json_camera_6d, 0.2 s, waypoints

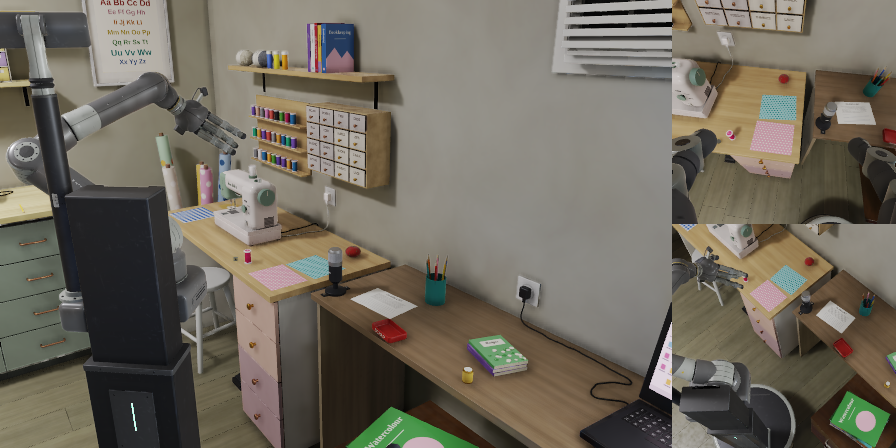R -382 -279 1822, 57 45 69, 65 27 -71, 132, tips 0 -79 176, 30 124 158, 0 76 178, -30 124 158. Base. Camera 902, -1 -95 -32
{"arm": {"position": [-0.382, -0.279, 1.822], "rotation": [0.507, -0.851, 0.139, 0.647, 0.269, -0.713], "gripper": 0.132, "thumb": [0.000, -0.079, 0.176], "index": [0.030, 0.124, 0.158], "middle": [0.000, 0.076, 0.178], "ring": [-0.030, 0.124, 0.158]}, "base": [0.000, 0.000, 0.000]}

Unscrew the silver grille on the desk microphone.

{"arm": {"position": [-0.341, -0.252, 1.839], "rotation": [0.617, -0.774, 0.143, 0.550, 0.295, -0.781], "gripper": 0.115, "thumb": [0.000, -0.072, 0.176], "index": [0.030, 0.125, 0.157], "middle": [0.000, 0.064, 0.178], "ring": [-0.030, 0.125, 0.157]}, "base": [0.000, 0.000, 0.000]}
